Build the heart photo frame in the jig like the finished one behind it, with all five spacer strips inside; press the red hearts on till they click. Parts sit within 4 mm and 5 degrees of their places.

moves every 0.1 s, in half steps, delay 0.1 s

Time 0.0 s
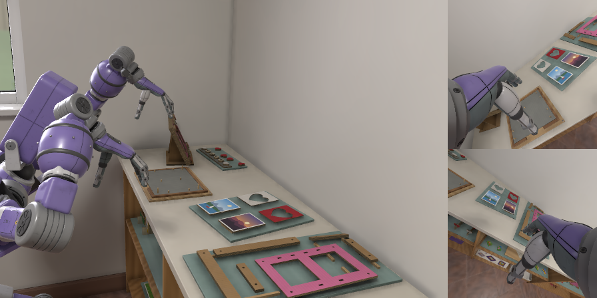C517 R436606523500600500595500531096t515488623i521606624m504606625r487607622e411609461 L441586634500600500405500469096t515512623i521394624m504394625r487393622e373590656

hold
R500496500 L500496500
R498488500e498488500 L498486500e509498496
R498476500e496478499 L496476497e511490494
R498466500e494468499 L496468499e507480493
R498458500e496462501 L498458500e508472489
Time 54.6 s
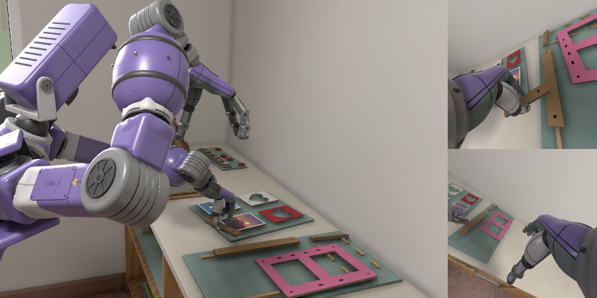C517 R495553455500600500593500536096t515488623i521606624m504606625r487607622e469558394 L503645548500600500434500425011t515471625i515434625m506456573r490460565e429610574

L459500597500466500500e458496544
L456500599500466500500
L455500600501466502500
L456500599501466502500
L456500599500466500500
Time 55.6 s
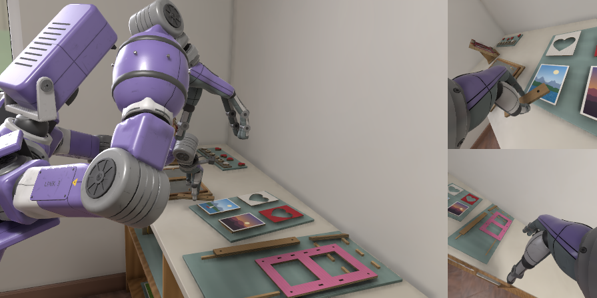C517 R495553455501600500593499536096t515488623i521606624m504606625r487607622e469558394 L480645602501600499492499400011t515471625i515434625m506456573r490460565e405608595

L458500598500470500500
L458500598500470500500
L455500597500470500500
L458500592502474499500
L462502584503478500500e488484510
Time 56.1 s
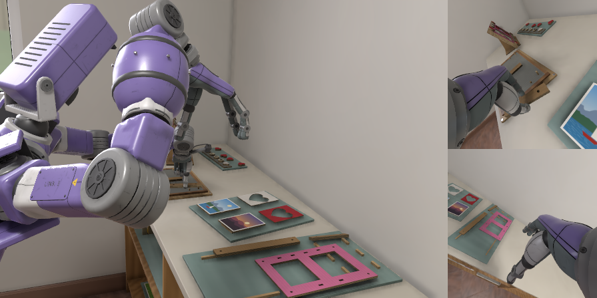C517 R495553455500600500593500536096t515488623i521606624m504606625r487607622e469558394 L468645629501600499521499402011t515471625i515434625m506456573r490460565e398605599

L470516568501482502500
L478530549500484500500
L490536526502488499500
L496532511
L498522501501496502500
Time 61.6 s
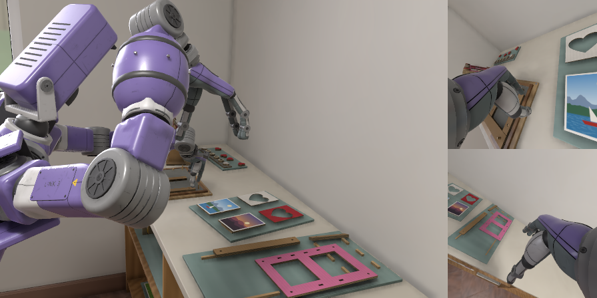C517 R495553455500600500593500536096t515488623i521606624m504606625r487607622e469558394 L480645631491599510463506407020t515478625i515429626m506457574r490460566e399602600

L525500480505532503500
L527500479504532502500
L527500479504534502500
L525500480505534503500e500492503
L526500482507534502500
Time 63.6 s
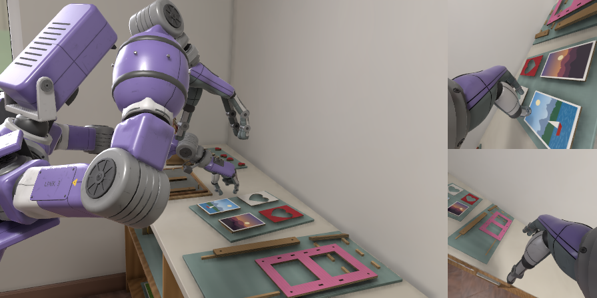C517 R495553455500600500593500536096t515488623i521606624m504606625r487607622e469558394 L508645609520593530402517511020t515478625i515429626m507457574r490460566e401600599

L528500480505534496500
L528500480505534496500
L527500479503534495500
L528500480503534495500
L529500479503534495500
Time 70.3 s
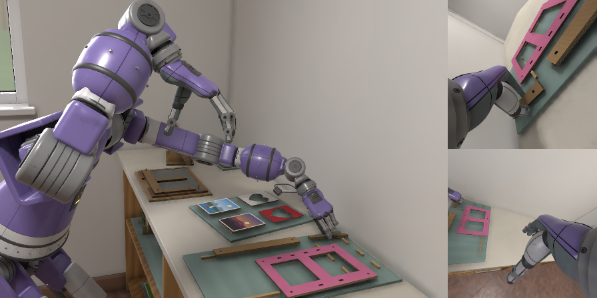C517 R490553455500600500599500486096t515488623i521606624m504606625r487607622e437558415 L585658562543590500475512596012t514474625i516437626m507457574r490460566e490605600

hold
Lr500500498
Lm500500499
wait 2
Lt501499500i500501500
L500500500t501500500i500501500
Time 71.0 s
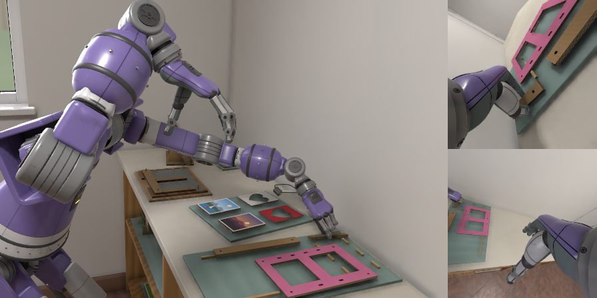C517 R490553455500600500599500486096t515488623i521606624m504606625r487607622e437558415 L585658562543590500475512596012t514474624i515437626m507456573r490460564e490605600

Lt500501500i500499500
Lt500502500i500498500
Lt500503500i500497500
Lt500504500i500497500
Lt501506500i500494500m500500501r500500501
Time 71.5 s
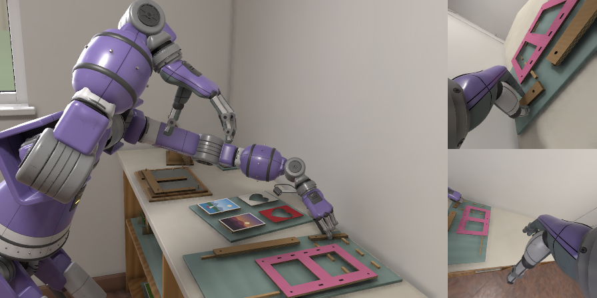C517 R490553455500600500599500486096t515488623i521606624m504606625r487607622e437558415 L585658562543590499475512596015t513475624i515435626m507456573r490460564e490605600

hold
Lt502504500r500500501
Lr500500501
L502500501503502503500t502503501
L502500501510502508500
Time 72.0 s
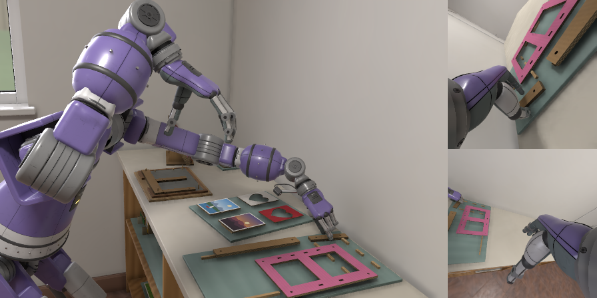C517 R490553455500600500599500486096t515488623i521606624m504606625r487607622e437558415 L585658562543590500475512596021t514479624i515430626m507456574r490460566e490605600

L503502499512502513500t502502501
L504502500513502516500
L503502499510502513500
hold
L499500502502500501500t500499500
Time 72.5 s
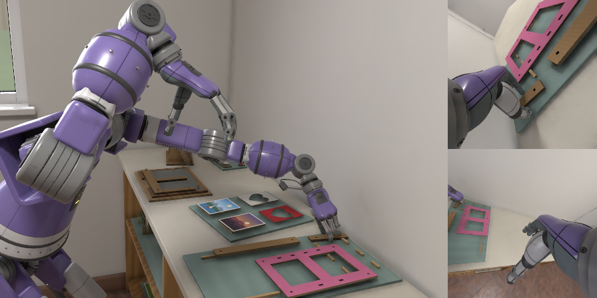C517 R490553455500600500599500486096t515488623i521606624m504606625r487607622e437558415 L585658562533594507477500597023t516481625i515430626m507456574r490460566e495597586

Lt499497500
L500500500t499496500
hold
hold
L501502498
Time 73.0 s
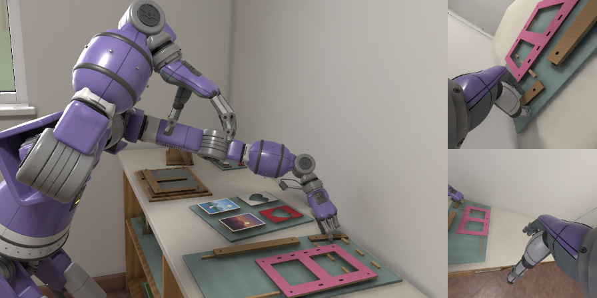C517 R490553455500600500599500486096t515488623i521606624m504606625r487607622e437558415 L585658562533594508477500597019t515477625i515430626m507456574r490460566e495597586

L502502496
L502502496t500500499
hold
hold
hold
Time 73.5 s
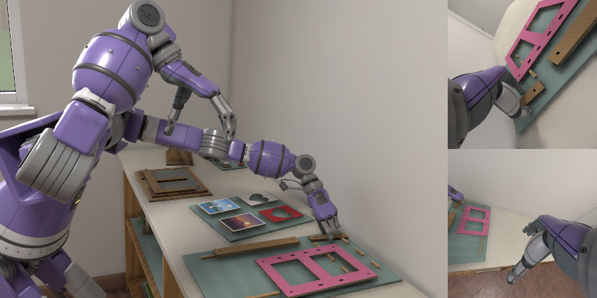C517 R490553455500600500599500486096t515488623i521606624m504606625r487607622e437558415 L585659562533594508477500597019t515477624i515430626m507456574r490460566e495596583

Lt500498501i500503500
Lt500496501i500506500
Lt500496500
Lt500493500i500507500
Li500506500
Lt500499500
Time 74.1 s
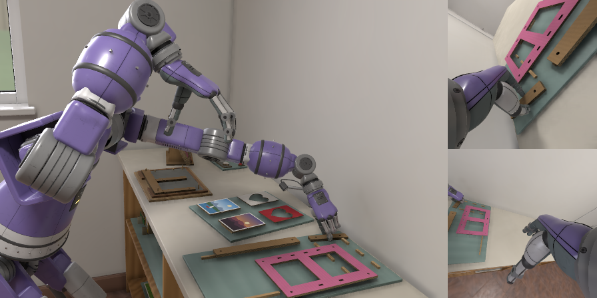C517 R490553455500600500599500486096t515488623i521606624m504606625r487607622e437558415 L585659562533594508477500597012t515473625i515436626m507456574r490460566e495596583

Lt500498499i500503499
Lm500500499r500500499
hold
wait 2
L499504502496500498500
L497504503494500498500
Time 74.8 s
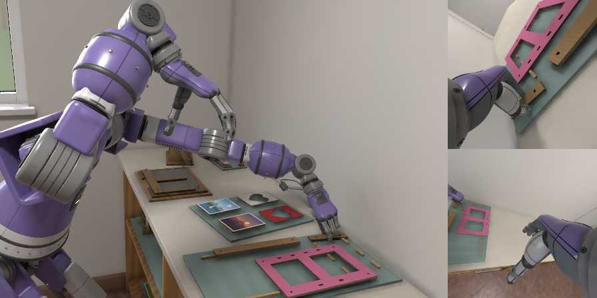C517 R490553455500600500599500486096t515488623i521606624m504606625r487607622e437558415 L585659561534594508477500597012t515473625i515437626m507456573r490460565e495596583

hold
hold
hold
L498496499
L498486499
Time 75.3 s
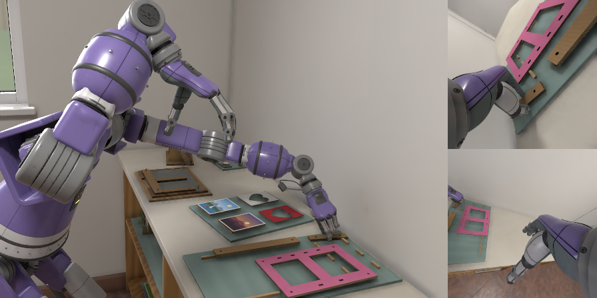C517 R490553455500600500599500486096t515488623i521606624m504606625r487607622e437558415 L585659562534594506477503597011t514472624i515436626m507456573r490460565e494599588

L496474498
L493466495e494492541
L488464493e492490546
L483466493e491492544
L483472493
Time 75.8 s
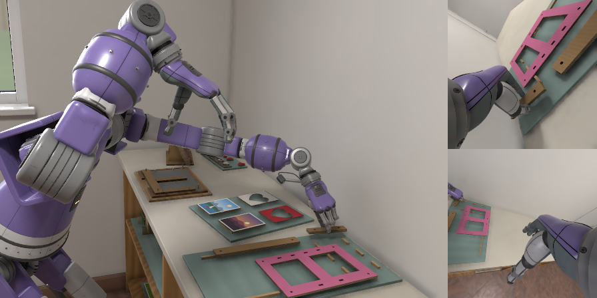C517 R490553455500600500599500486096t515488623i521606624m504606625r487607622e437558415 L583651561534594506477502597012t515473625i515437626m507456573r490460565e493598598

L487476495
L493486497
L496492498
hold
hold
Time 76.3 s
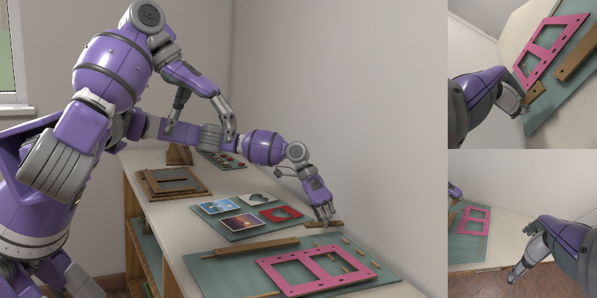C517 R490553455500600500599500486096t515488623i521606624m504606625r487607622e437558415 L580647560534594506477503597012t515473625i515437626m507456573r490460565e491597604

hold
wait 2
L480500501500506500500
L457500500500512500500
L436500502500520500500
L426498502500524500500
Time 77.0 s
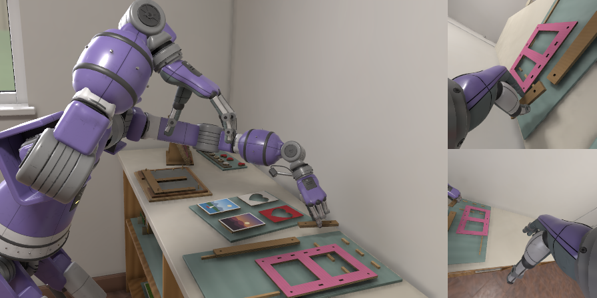C517 R490553455500600500599500486096t515488623i521606624m504606625r487607622e437558415 L574647560535594504483503598012t515473625i515437626m507456573r490460565e489598609

L416498500500530500500e463504563
L414498499500532500500e464500556
L410500502502534501500e464500550
L413498501502534501500e467500543
L418498501499532502500e470500537
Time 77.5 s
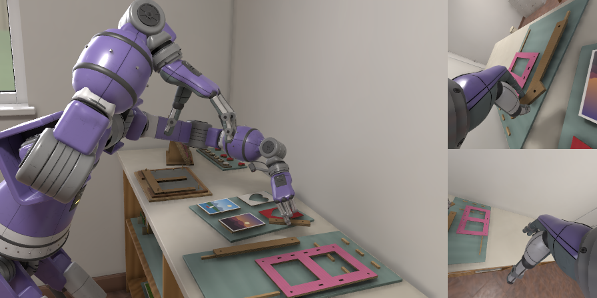C517 R490553455500600500599500486096t515488623i521606624m504606625r487607622e437558415 L551646560536593495511501599012t515473625i515437626m507456573r490460565e480599625

L425498499499530502500e472498532
L431498500500526500500
L439498501500520500500
L450500501500516500500
L463500500500512500500
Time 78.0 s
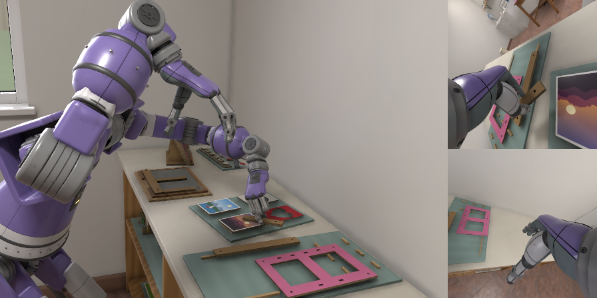C517 R490553455500600500599500486096t515488623i521606624m504606625r487607622e437558415 L532645560534593487534501594012t515473625i515437626m507456573r490460565e471599634

L478500500
L494500500
hold
hold
B500501502
B498504508
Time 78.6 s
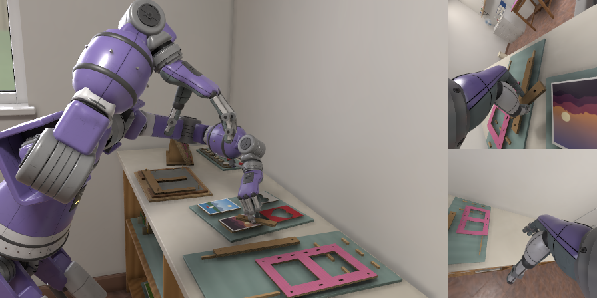C517 R490553455500600500599500486096t515488623i521606624m504606625r487607622e437558415 L528645560533593485538501593012t515473625i515437626m507456573r490460565e469599636

B497509517
B495514527
B494519535
B492523543
B490527550
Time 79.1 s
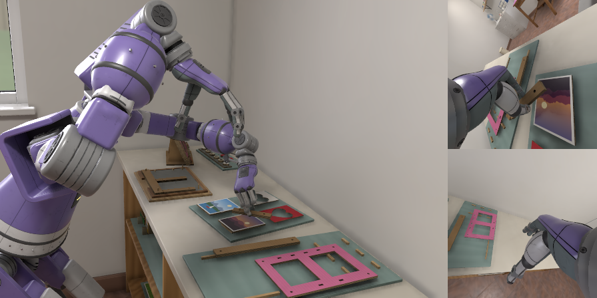C517 R495553469500600500600500493096t515488623i521606624m504606625r487607622e445558425 L525645576534593488530501595012t515473625i515437626m507456573r490460565e460599647

B489530556
B488532561
B487534565
B486536568
B486536568
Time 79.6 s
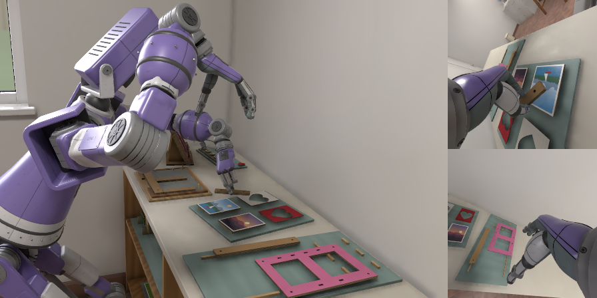C517 R502553509500600500599500515096t515488623i521606624m504606625r487607622e463558455 L508645620536593496509501600012t515473625i515437626m507456573r490460565e429599676

B486536568
B487535568
B487533564
B488532561
B489530557
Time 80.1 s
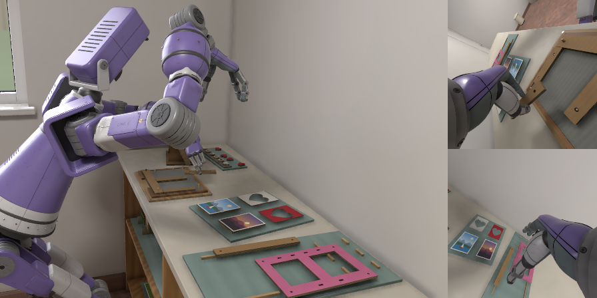C517 R499553558500600500592500540096t515488623i521606624m504606625r487607622e475558495 L476645666536593505483501599012t515473625i515437626m507456573r490460565e386599700

B490527551
B492523543
L501500497501502502500 B493519536
B495515529
B497510519
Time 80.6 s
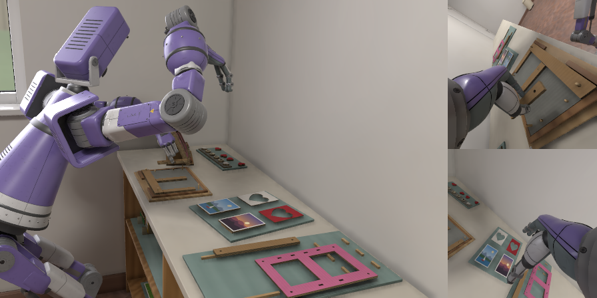C517 R489553591500600500583500556096t515488623i521606624m504606625r487607622e477558525 L447645693534593511466501594012t515473625i515437626m507456573r490460565e352599710

B498505510
hold
hold
hold
hold
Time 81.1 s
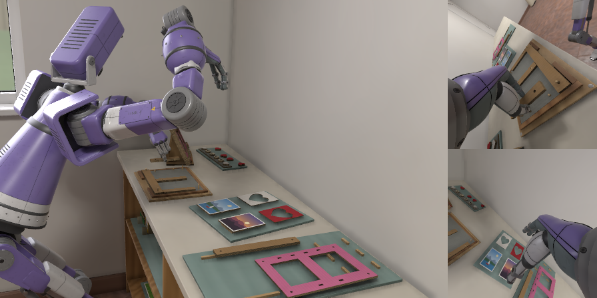C517 R486553596500600500581500559096t515488623i521606624m504606625r487607622e476558531 L440645698534593513463501593012t515473625i515437626m507456573r490460565e345599711

hold
hold
hold
L500518500
L497534499
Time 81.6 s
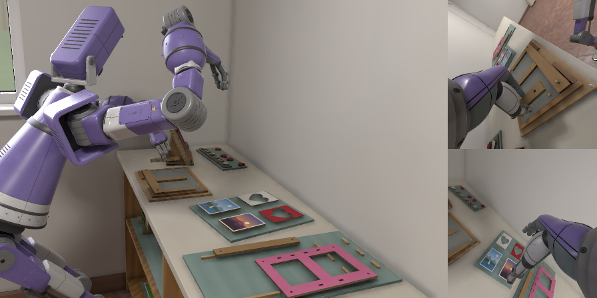C517 R486553597500600500581500559096t515488623i521606624m504606625r487607622e476558531 L440646698534593513463501593012t515473625i515437626m507456573r490460565e346599711

L497538499
L497532499
L500520500
L500510500
hold
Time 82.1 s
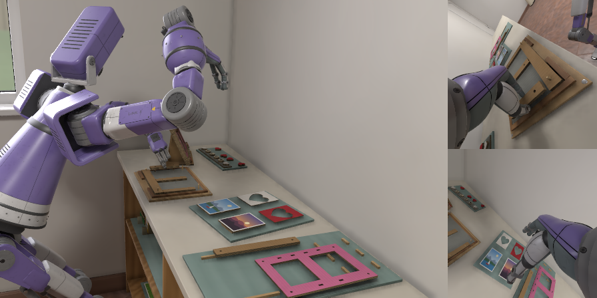C517 R486553597500600500581500559096t515488623i521606624m504606625r487607622e476558531 L440654698534593513463501593012t515473625i515437626m507456573r490460565e345602711

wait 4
L501502497
L501504497497500499500
L500508500
L499512503
L498514501
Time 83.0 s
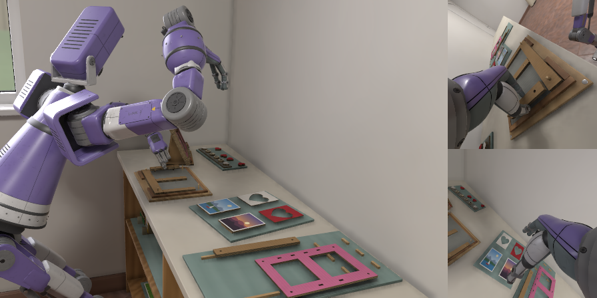C517 R486553597500600500581500559096t515488623i521606624m504606625r487607622e476558531 L440655698534593512463502593012t515473625i515437626m507456573r490460565e345603710

L498512501
L501510502
hold
hold
hold
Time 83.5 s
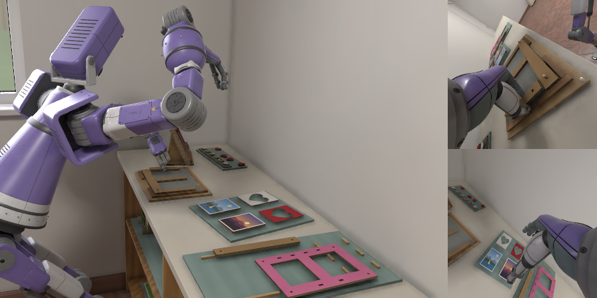C517 R486553597500600500581500559096t515488623i521606624m504606625r487607622e476558531 L440657698534593512463502593011t514473624i515437626m507456573r490460565e345603710

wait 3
L501504502500502500500
L499504503500506500500
L500504504500506500500
L502504504500504500500
L501504502498500501500
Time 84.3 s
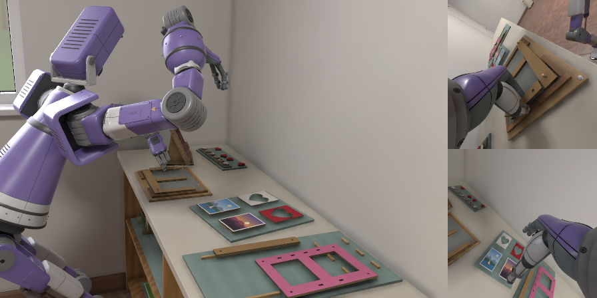C517 R486553597500600500581500559096t515488623i521606624m504606625r487607622e476558531 L440657698534593511466501594011t515472624i515437626m507456573r490460565e346603710

L502504499498494501500
L503504497500490500500
L503504497500490500500
L501504497500492500500
hold
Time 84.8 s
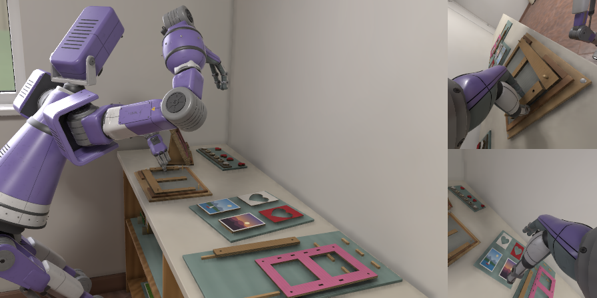C517 R486553597500600500581500559096t515488623i521606624m504606625r487607622e476558531 L440657698533593513461501592012t514474625i515437626m507456573r490460565e345603710

L500504500498502501500
L501502502497506499500
L501502502499506498500
L501504502500504500500
L501504502
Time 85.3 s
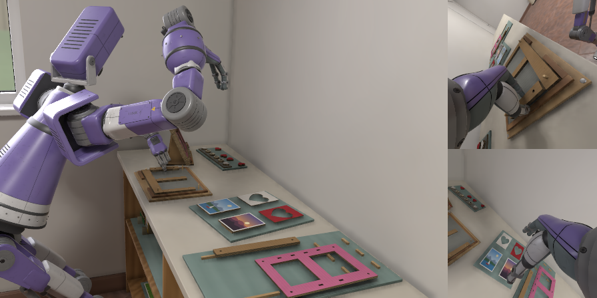C517 R486553597500600500581500559096t515488623i521606624m504606625r487607622e476558531 L440657698534593512462502592012t514473625i515437626m507456573r490460565e345603710

hold
hold
Lt501499500i500501500
Lt500501500i500501500
Li500499500
Lt500502500i500498500
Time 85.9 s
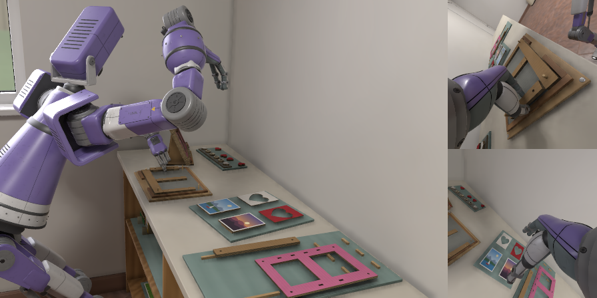C517 R486553597500600500581500559096t515488623i521606624m504606625r487607622e476558531 L440657698534593512462501593012t514473624i515437626m507456573r490460565e345604710

Lt500503500i500498500
Lt500504500i500497499
Lt501509500i500493499m500500501
Lt501509501r500500501
Lt502509500
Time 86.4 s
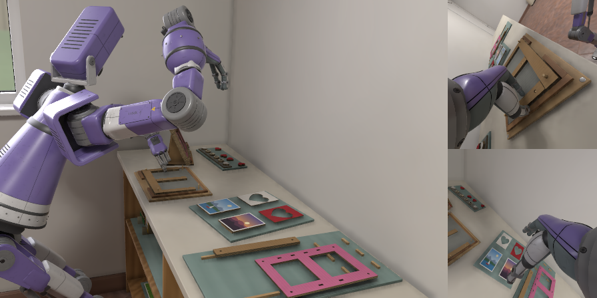C517 R486553597500600500581500559096t515488623i521606624m504606625r487607622e476558531 L440657698534593512463501593016t514476624i515432625m507456573r490460565e346604710

Lt502504500i500499500
Lt501499500
Lt500496500
hold
hold
